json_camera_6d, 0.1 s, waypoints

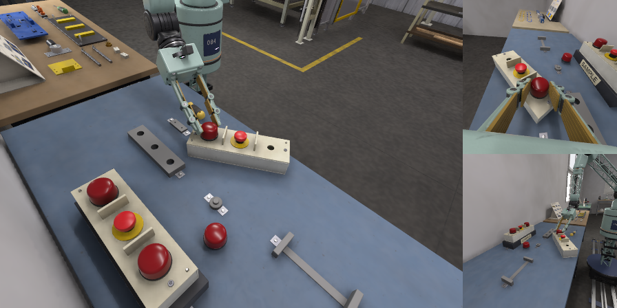R -78 -97 714, 41 91 0, -82 37 -43, 51. Base. Camera 569, 8 -67 -74
{"arm": {"position": [-0.078, -0.097, 0.714], "rotation": [0.390, -0.179, -0.903, -0.822, 0.373, -0.430], "gripper": 0.051}, "base": [0.000, 0.000, 0.000]}

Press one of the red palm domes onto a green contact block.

{"arm": {"position": [-0.079, -0.093, 0.719], "rotation": [0.391, -0.179, -0.903, -0.826, 0.364, -0.430], "gripper": 0.042}, "base": [0.000, -0.001, 0.001]}
